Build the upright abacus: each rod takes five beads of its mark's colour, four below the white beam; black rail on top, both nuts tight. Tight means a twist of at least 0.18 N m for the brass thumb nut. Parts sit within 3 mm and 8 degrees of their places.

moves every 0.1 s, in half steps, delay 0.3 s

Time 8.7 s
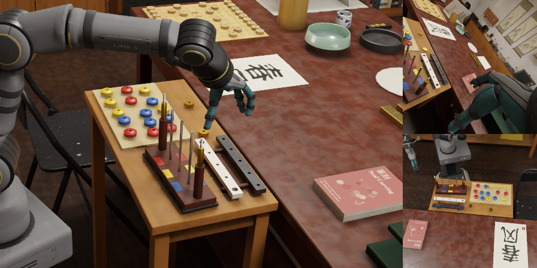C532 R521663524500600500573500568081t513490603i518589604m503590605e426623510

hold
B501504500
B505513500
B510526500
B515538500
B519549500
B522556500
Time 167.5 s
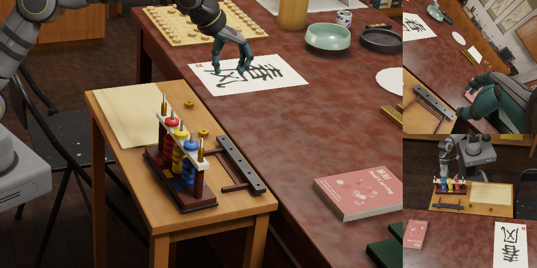C532 R525669586500600496595501533041t513513605i520566605m505566606e424634582

hold
hold
hold
hold
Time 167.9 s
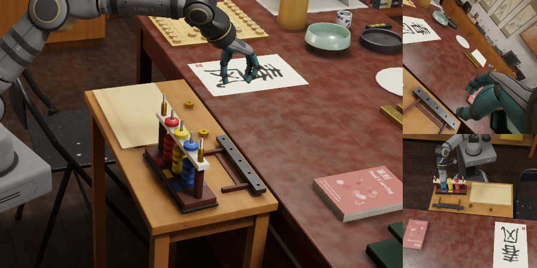C532 R529674587500600500593500538041t513513605i520566605m505566606e429637581

hold
R503518499t500502500i500499500m500498500
R506542500t500506499i499497499m500496499
R512574502t500501500i500498500m500498500
R516596503
R518612502m500501500
R520616502
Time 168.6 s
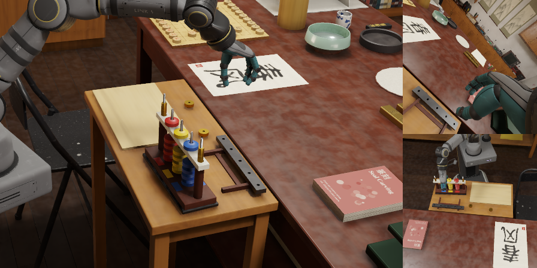C532 R529677587500600500593500537037t513515604i520565605m505564606e428637581

R520618502
R520618504
R516614501500502500500
R514604502e529540507
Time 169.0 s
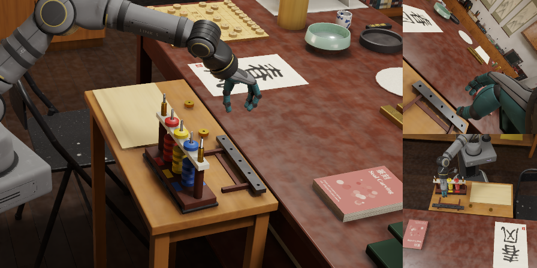C532 R532695587500600500593500537037t512515605i520564605m505564605e432641582

R508586501
R506566502
R502538501
R500518500
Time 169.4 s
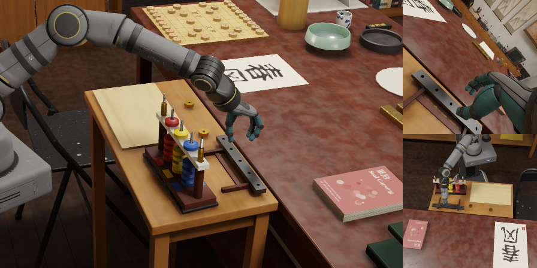C532 R535715588500600500593500537037t512514605i520564605m505564605e437647583

hold
hold
hold
R502510501
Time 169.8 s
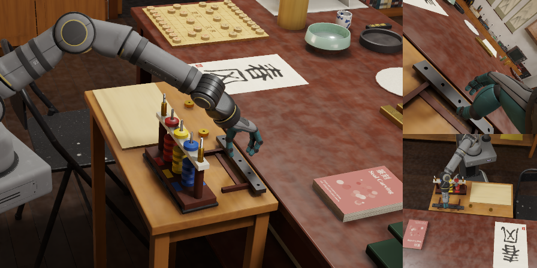C532 R536724588500600500593500537037t512514605i520564605m505564605e440651583

R502522501500498500500
R501532503
R499532502t500503500i500497500m500497500
R500522500t500505500i500494500m500495500
R500512500t500506500m500495500
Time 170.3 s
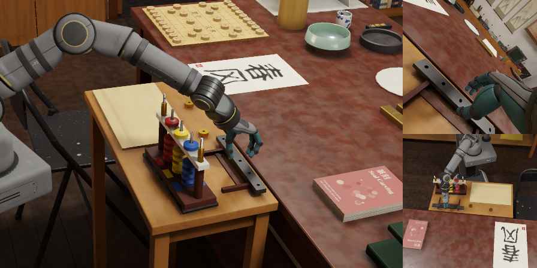C532 R536727588500600500593500537037t512514605i520564605m505564605e441652583

Rt500505500i500494500m500495500
R500502500t500505500m500495500
Rt500501500i500499500m500499500
Rt500505499i499498499m500499499
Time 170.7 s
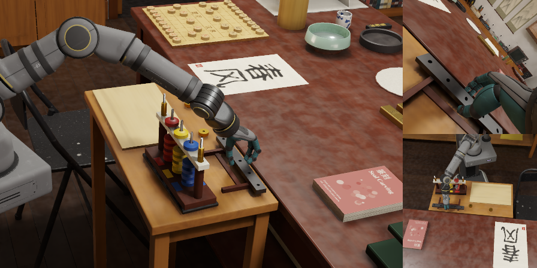C532 R536731588500600500593500537029t513518605i520559605m505560605e441653583

R500500500t501509498i499495499m500497499
R500496500t501511497i499494498m500496498
R500482500
R498464499t501511497i499493498m500495498
R491444497m500495499
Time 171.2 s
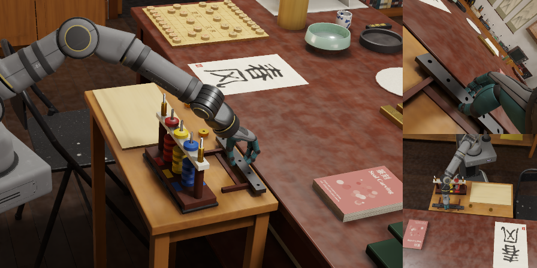C532 R536731588500600500593500537023t513522605i520557605m505557605e441653583

R480430491
R459420482500498500500
R440414472
R427410465500496500500
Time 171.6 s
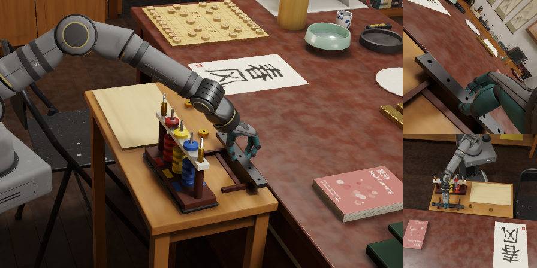C532 R536726588500600500593500537022t513522604i520556605m505557605e440651583

R423408464499494502500
R421410465499494502500e421436478
R421410465499494502500e418442475
R421410465
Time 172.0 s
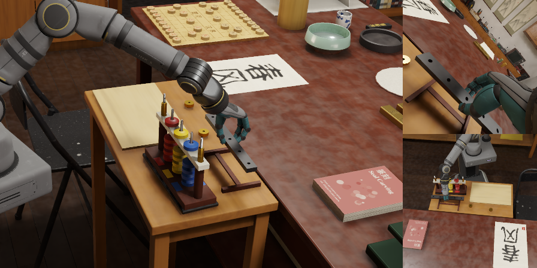C532 R525709583501600500592499539022t513522604i520556605m506557605e427635580

R423410464499496502500
R427420465499496502500
R436434470
R454468481
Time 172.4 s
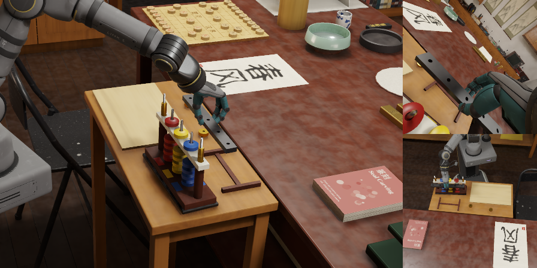C532 R513695578501600500591499542022t513522604i520556605m506556605e415628576

R472500489
R489514494
hold
hold
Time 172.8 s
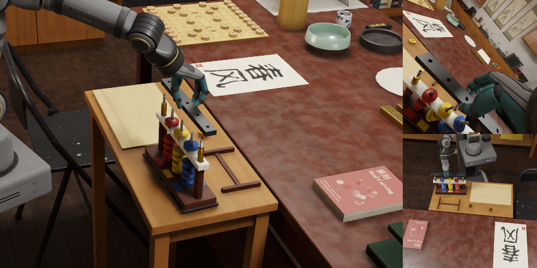C532 R501683572501600500590499543022t513522604i520556605m506556605e402622568

hold
hold
hold
R502502501
hold
